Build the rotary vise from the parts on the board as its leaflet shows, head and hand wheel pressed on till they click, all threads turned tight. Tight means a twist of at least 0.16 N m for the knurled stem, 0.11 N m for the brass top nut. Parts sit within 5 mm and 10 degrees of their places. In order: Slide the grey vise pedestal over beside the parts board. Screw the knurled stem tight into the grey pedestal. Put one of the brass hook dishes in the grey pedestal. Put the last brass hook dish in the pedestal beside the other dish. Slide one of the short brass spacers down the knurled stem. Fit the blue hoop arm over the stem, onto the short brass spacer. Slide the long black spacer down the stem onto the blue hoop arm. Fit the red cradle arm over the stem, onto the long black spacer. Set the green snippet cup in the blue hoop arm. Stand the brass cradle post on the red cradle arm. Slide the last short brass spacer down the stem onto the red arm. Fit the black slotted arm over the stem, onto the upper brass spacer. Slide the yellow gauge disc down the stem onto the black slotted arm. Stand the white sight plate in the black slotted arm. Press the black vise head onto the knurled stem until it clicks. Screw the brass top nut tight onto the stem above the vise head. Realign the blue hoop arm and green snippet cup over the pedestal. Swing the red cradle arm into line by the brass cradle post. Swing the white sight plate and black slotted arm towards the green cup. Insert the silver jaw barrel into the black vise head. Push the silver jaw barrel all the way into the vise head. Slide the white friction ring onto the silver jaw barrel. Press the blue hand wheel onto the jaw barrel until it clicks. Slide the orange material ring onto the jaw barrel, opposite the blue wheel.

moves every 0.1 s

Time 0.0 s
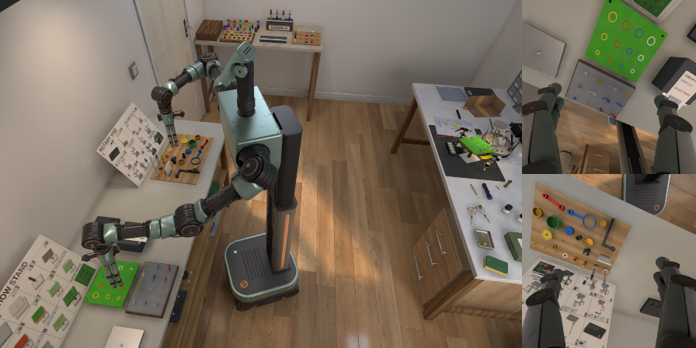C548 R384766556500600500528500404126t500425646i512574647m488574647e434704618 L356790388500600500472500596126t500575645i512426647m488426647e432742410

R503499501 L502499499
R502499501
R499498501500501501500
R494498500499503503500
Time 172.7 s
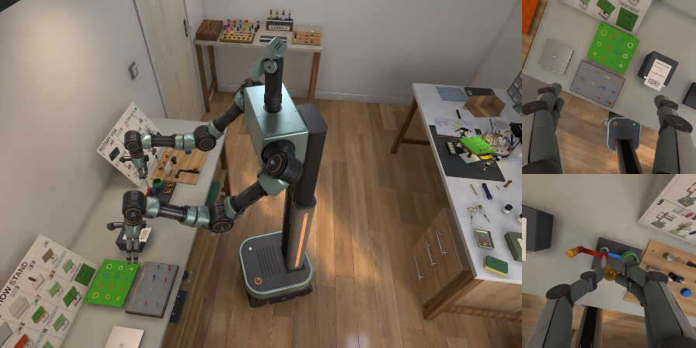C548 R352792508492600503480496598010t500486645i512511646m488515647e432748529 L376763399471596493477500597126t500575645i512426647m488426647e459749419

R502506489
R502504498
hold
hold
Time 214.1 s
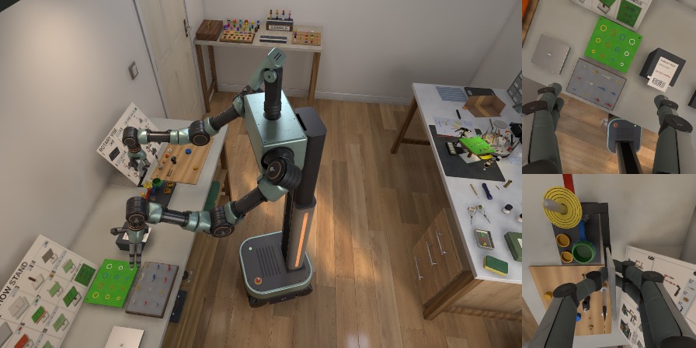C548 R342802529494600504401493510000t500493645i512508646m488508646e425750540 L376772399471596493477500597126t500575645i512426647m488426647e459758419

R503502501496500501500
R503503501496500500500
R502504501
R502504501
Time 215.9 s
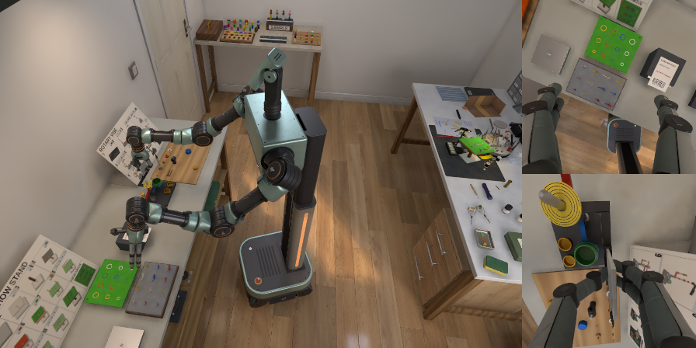C548 R344805531494600499402494518000t500493645i512508646m488508646e427754543 L376772399471596493477500597126t500575645i512426647m488426647e459758419

Rt500499500i500501500m500501500
Rt500498500i500503500m500503500
Rt500497499i500503499m500503499
Rt500492499i500508499m500508499
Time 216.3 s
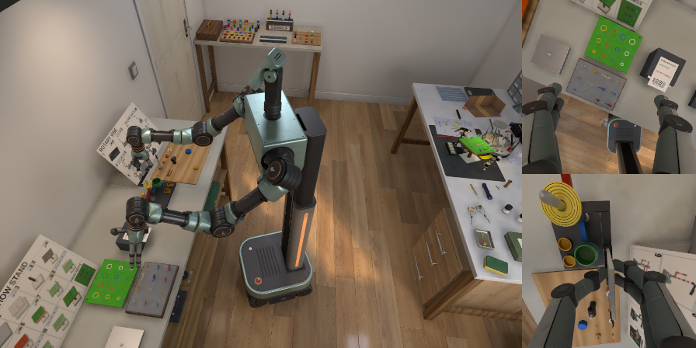C548 R344805531494600499402494518004t500490645i512511647m488511647e427754543 L376772399471596493477500597126t500575645i512426647m488426647e459758419

Rt500483500i500515500m500515500
Rt500484500i500515500m500515500
Rt500489501
hold
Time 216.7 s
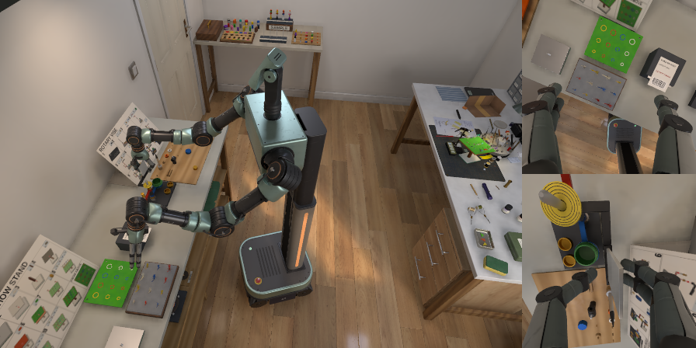C548 R344805531494600499402494518035t500473645i512525646m488525646e427754543 L376772399471596493477500597126t500575645i512426647m488426647e459758419

hold
Rt500499500
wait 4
R502494500
R502486500
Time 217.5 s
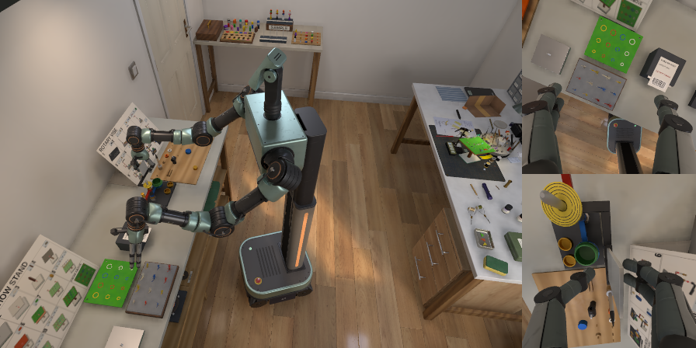C548 R344804531493600499402494518038t500472646i512527646m488527646e427754543 L376772399471596493477500597126t500575645i512426647m488426647e459758419

R502477500
R501467500
R506464509500501500500
R513466524499502500500
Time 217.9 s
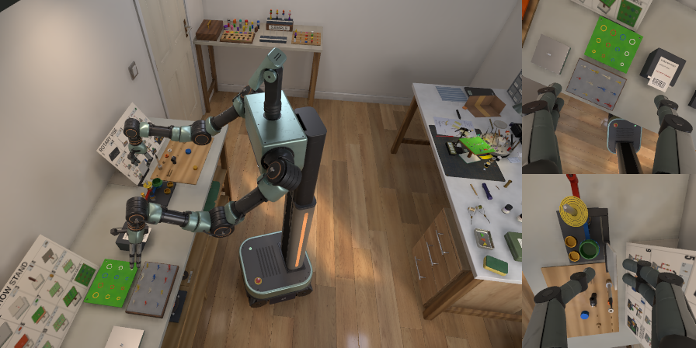C548 R345792532493600499402493518038t500472646i512527646m488527646e426753544 L376772399471596493477500597126t500575645i512426647m488426647e459758419

R521477539498503500500
R526495548497503500500
R528512552497503499500
R527523551497503499500
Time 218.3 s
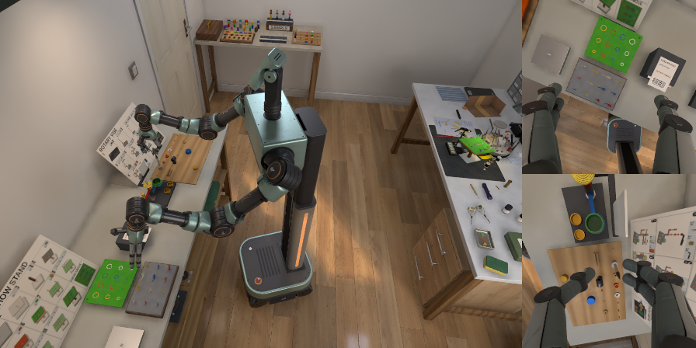C548 R355789551493600496403494523038t500472646i512527646m488527646e433760563 L376772399471596493477500597126t500575645i512426647m488426647e459758419

R524530546496503500500
R522537542496503500500
R520543537497503500500
R517548531498503500500
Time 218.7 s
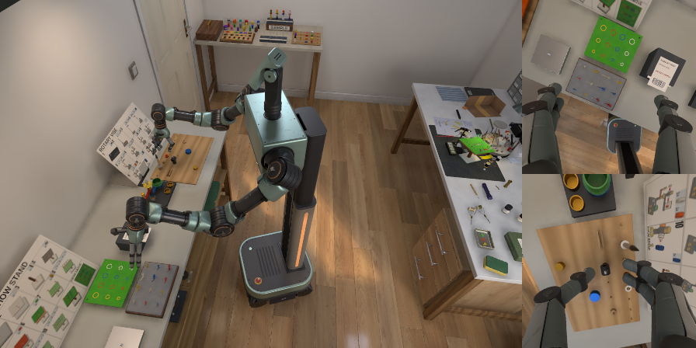C548 R365805569492599491404495527038t500472646i512527646m488527646e447764582 L376772399471596493477500597126t500575645i512426647m488426647e459758419

R513548523498503500500
R509546516498502500500
R506538509
R504529504499501501500
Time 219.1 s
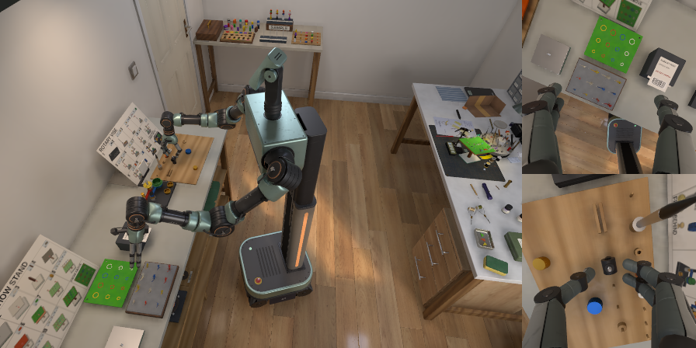C548 R369825577493599488405497530038t500472646i512527646m488527646e453766585 L376772399471596493477500597126t500575645i512426647m488426647e459758419

R502516501500501501500
R502505500
hold
hold
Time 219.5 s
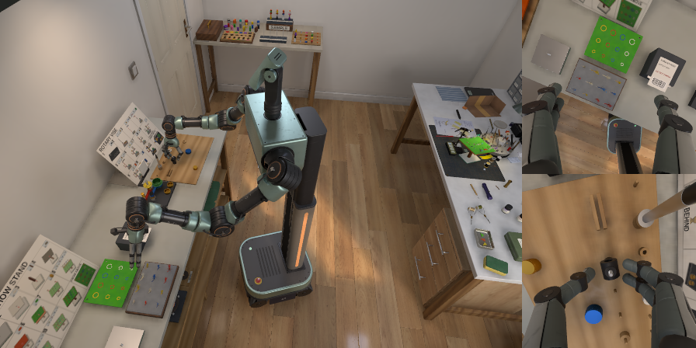C548 R369830578492599488405496531038t500472646i512527646m488527646e454767585 L376772399471596493477500597126t500575645i512426647m488426647e459758419

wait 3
R501498498
hold
R501498499
hold
hold
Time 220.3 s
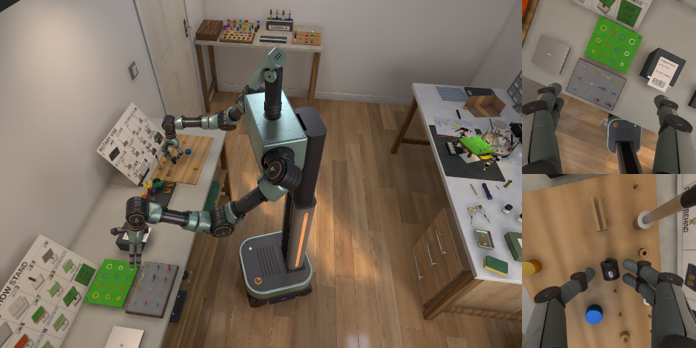C548 R369829577492599489405496531038t500472646i512527646m488527646e454767584 L376772399471596493477500597126t500575645i512426647m488426647e459758419

R501507499
R501515499
R501517498
R501514499
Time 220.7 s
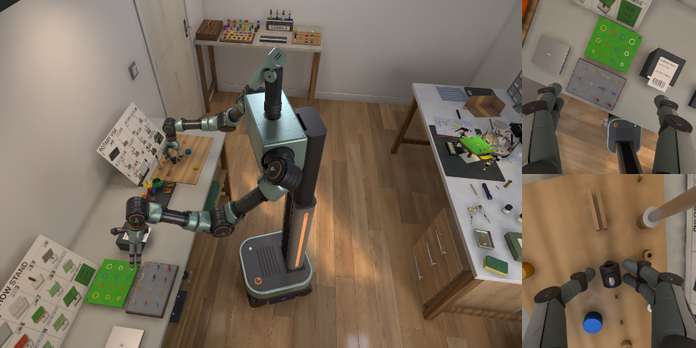C548 R369835577492599488405496531038t500472646i512527646m488527646e453768582 L376772399471596493477500597126t500575645i512426647m488426647e459758419

R501508500
hold
hold
R502498499
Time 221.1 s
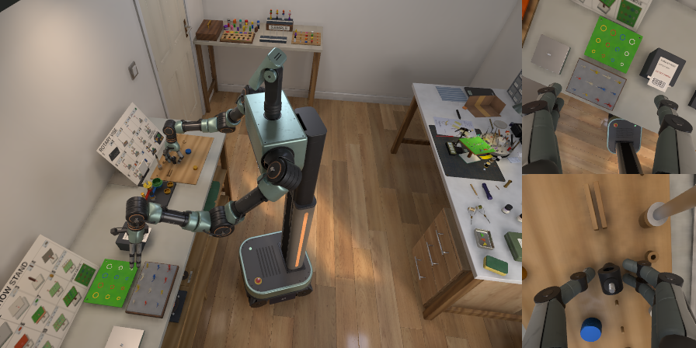C548 R369837577492599488405496531038t500472646i512527646m488527646e453768581 L376772399471596493477500597126t500575645i512426647m488426647e459758419

hold
Rt500504500i500497500m500497500
Rt500505500i500496500m500496500
Rt500505500
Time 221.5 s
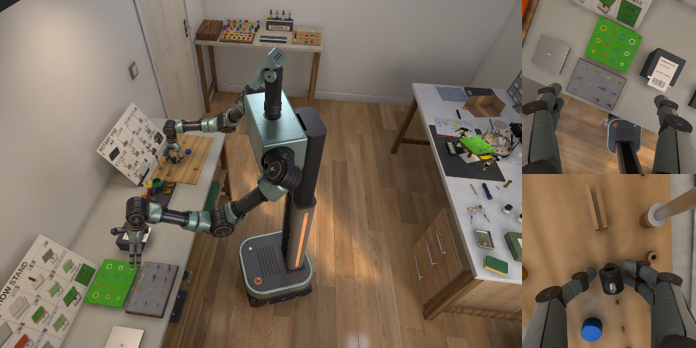C548 R369837577492599489405496531034t500474646i512525646m488525646e453768581 L376772399471596493477500597126t500575645i512426647m488426647e459758419

Rt500505500i500496500m500496500
Rt500505500i500496500m500496500
Rt500505500i500496500m500496500
Rt500505500i500496500m500496500
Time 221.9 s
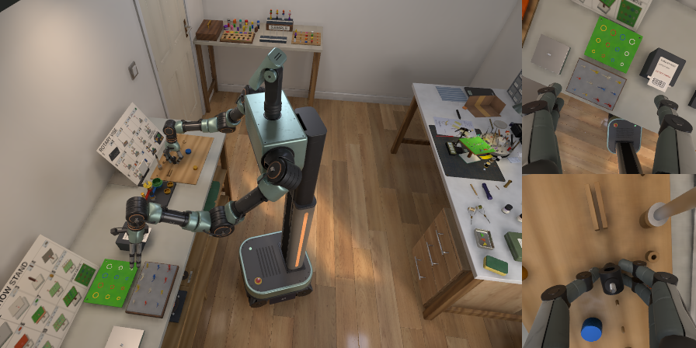C548 R369837577492599489405496531023t500480645i512521646m488521646e453768581 L376772399471596493477500597126t500575645i512426647m488426647e459758419

Rt500505500i500496500m500496500
Rt500505500i500496500m500496500
Rt500505500i500496500m500496500
Rt500500499i500496501m500496501
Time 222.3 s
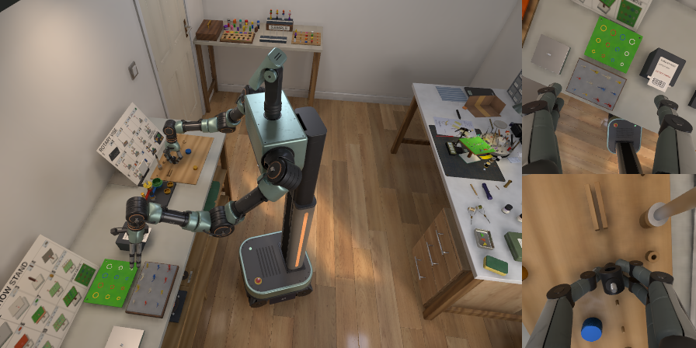C548 R369837577492599489405496531015t500485646i512517647m488517647e453768581 L376772399471596493477500597126t500575645i512426647m488426647e459758419

Rt500506497i500496499m500496499
Rt500518492i500488495m500488495
Rt500529484i500480490m500480490
Rt500530483i500478489m500478489
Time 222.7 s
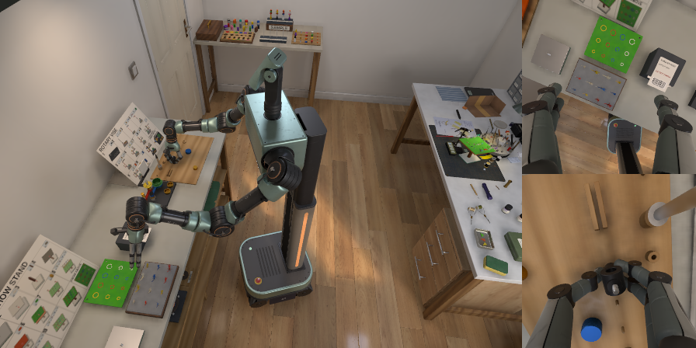C548 R369837577492599489405496531010t500488644i512515646m488515646e453768581 L376772399471596493477500597126t500575645i512426647m488426647e459758419

Ri500477489m500477489
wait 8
R501497500
R501489500
R501479498499499500500
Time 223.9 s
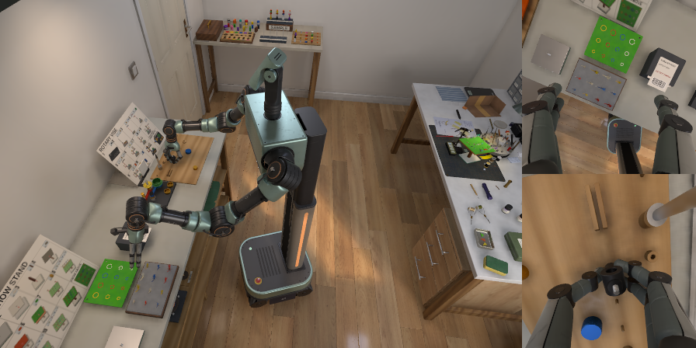C548 R369836577492599489405496531010t500488644i512515646m488515646e453768582 L376772399471596493477500597126t500575645i512426647m488426647e459758419

R500470488499498500500
R499464477500496500500
R496461463500494500500
R494461454500493500500
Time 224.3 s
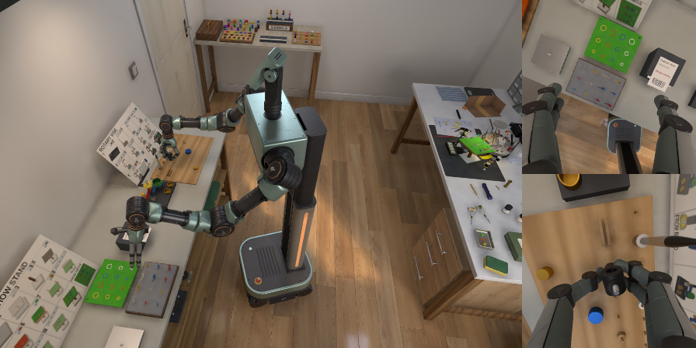C548 R367822568492599487403496526010t500488644i512515646m488515646e452768581 L376772400471596493477500597126t500575645i512426647m488426647e459758419

R494463447500492500500
R494466445500491500500
R494468445500490499500
R493469444500490499500
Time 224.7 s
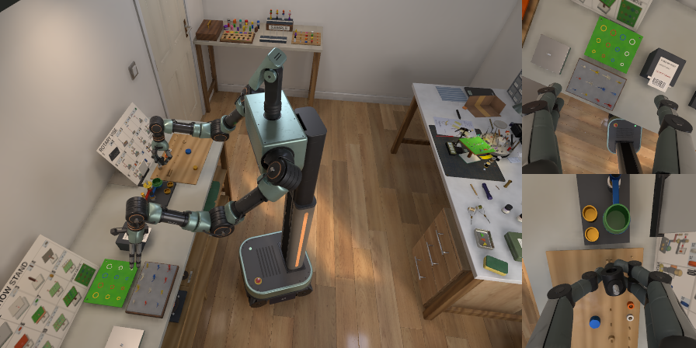C548 R364807545494599486401496513010t500488644i512515646m488515646e444769564 L376772399471596493477500597126t500575645i512426647m488426647e459758419

R493472444500491500500
R493474443500491500500
R494475442500490500500t500527485
R493476440500490500500
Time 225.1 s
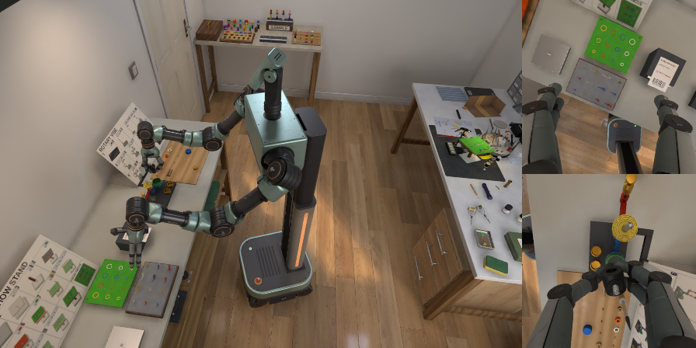C548 R360796520497599486400497498010t500488644i512515646m488515646e436764543 L376772399471596493477500597126t500575645i512426647m488426647e459758419

R493479441500491500500
R493481441500491501500
R494485446500493501500
R495488453500494500500
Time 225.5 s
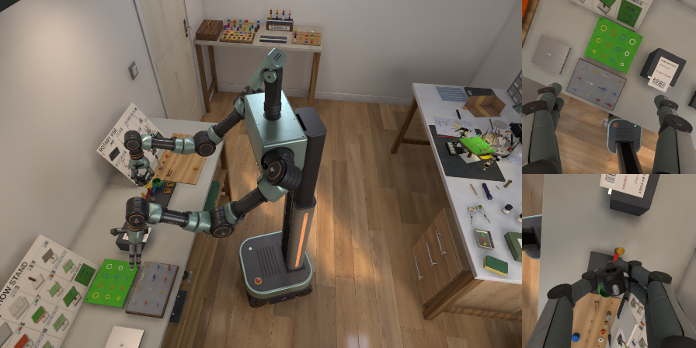C548 R356788494499599486401497485010t500488644i512515646m488515646e431753525 L376772399471596493477500597126t500575645i512426647m488426647e459758419

R497491465499495500500
R498494476499497501500
R500497489
hold
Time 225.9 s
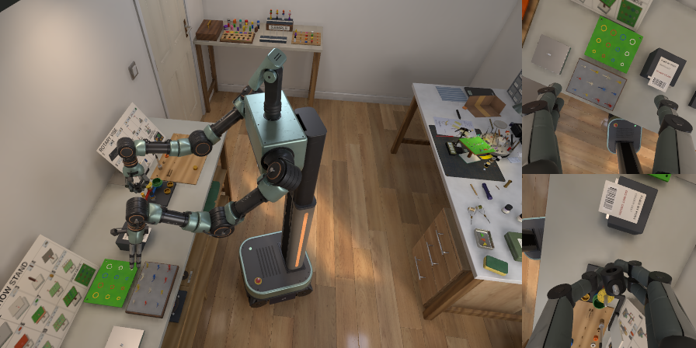C548 R355786483499599486402496481010t500488644i512515646m488515646e428746518 L376772399471596493477500597126t500575645i512426647m488426647e459758419

hold
R501499501
hold
hold
hold
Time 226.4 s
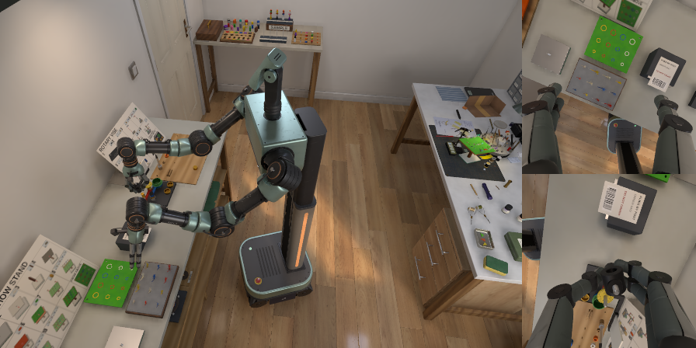C548 R355786483499599486402496481010t500488644i512515646m488515646e428746518 L376772399471596493477500597126t500575645i512426647m488426647e459758419

hold
R502499502
hold
R502499502
hold
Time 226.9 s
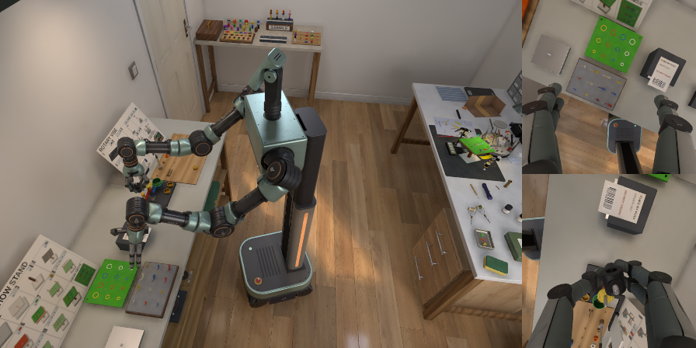C548 R355786483499599486402496481010t500488644i512515646m488515646e429747519 L376772399471596493477500597126t500575645i512426647m488426647e459758419

hold
hold
B501503496
B503511484
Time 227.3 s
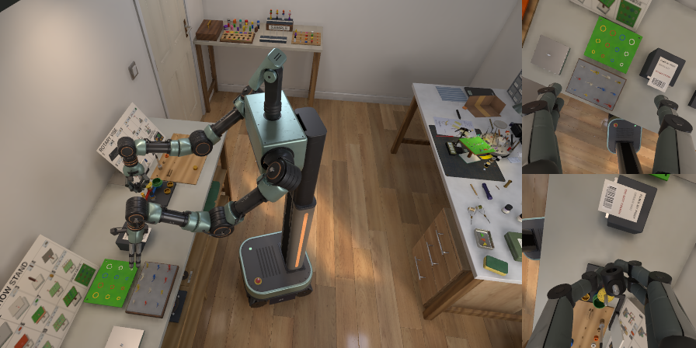C548 R355786484499599485402496482010t500488644i512515646m488515646e429747519 L375772400471596493478500597126t500575645i512426647m488426647e459758419

B506522468
B510532453
B513540441
B515543435
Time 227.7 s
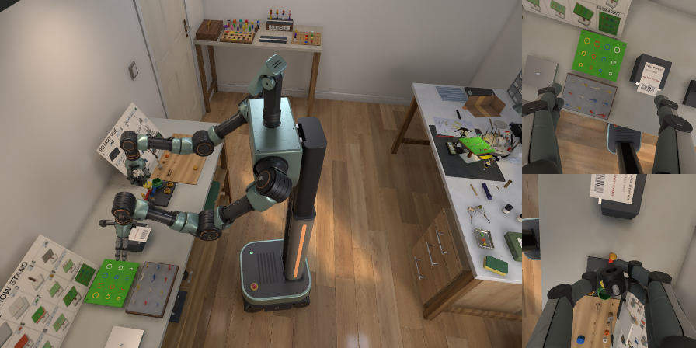C548 R353786494497599486400496497010t500488644i512515646m488515646e431747518 L361772408471596498493500600126t500575645i512426647m488426647e448758414

B515544434
Ri500476488m500476488 B515543436
B513538444
B510529456
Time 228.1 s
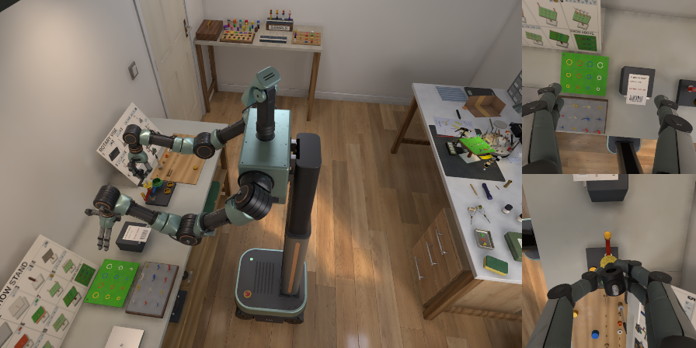C548 R353786506494599487401496515010t500488644i512515646m488515646e435747515 L345772419471596503511500599126t500575645i512426647m488426647e431758411

B506519471
B502507488
hold
hold
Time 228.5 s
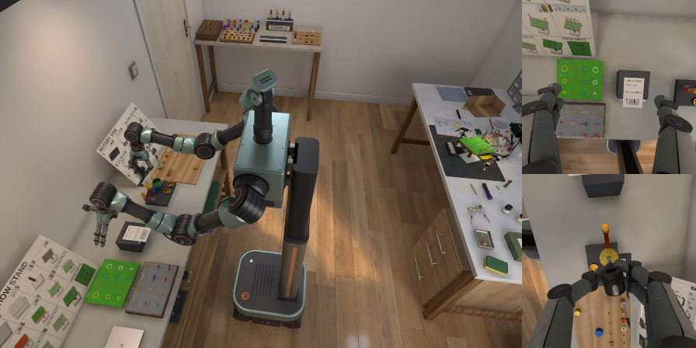C548 R354786509494599487402496518010t500488644i512515646m488515646e436747514 L343772423471596504514500599126t500575645i512426647m488426647e427758411

hold
hold
hold
hold
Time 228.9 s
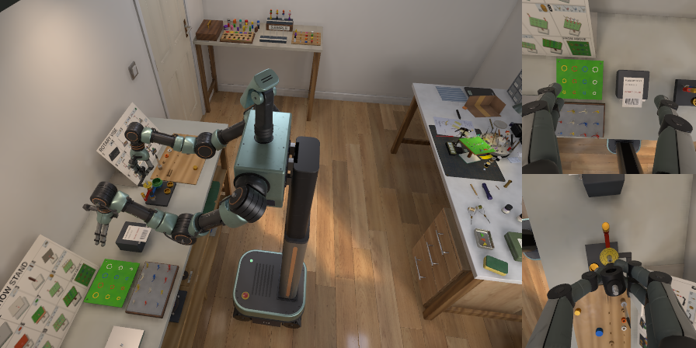C548 R354786509494599487402496518010t500488644i512515646m488515646e436747515 L342772422471596504514500599126t500575645i512426647m488426647e427758411

hold
hold
hold
R501506498t500526486
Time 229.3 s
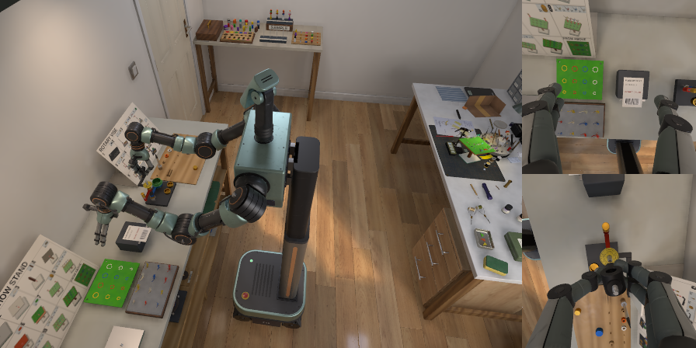C548 R354786509494599487402496518010t500488644i512515646m488515646e436747514 L343772423471596504514500599126t500575645i512426647m488426647e427758410

R499513495500499500500
R499515496
R501513499
R502507500
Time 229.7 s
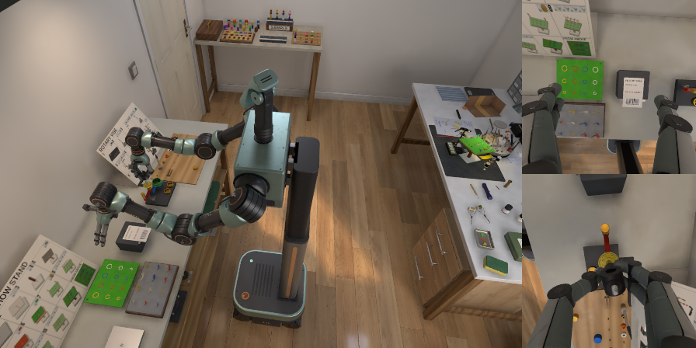C548 R353793507494599487402496517010t500487645i512515646m488515646e436747514 L342772422471596504514500599126t500575645i512426647m488426647e427758410

hold
R502499500
R502499500
hold
hold
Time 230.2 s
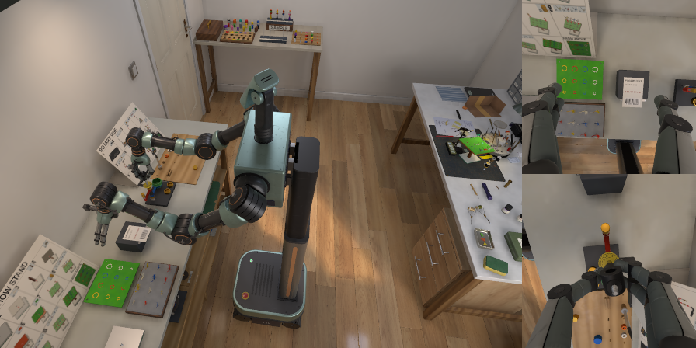C548 R353793507494599487402496517010t500487645i512515646m488515646e436748514 L343772423471596504514500599126t500575645i512426647m488426647e427758410

R502499500502500500500
R502499500504501501500
R503500499505502501500
R503501499505502501500
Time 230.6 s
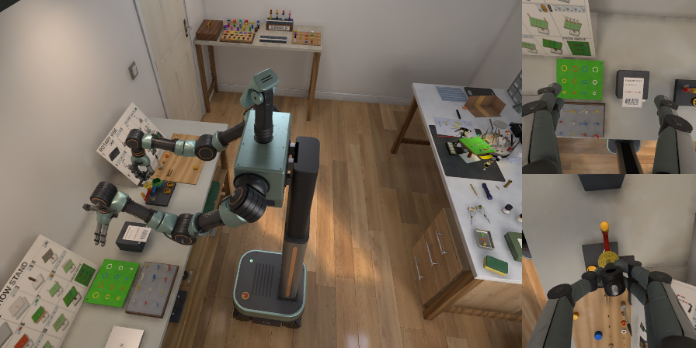C548 R353794507493599492402495519010t500487645i512515646m488515646e437748512 L343772423471596504514500599126t500575645i512426647m488426647e427758410

R502503499
R501506500501500500500
R502509501
R502509501
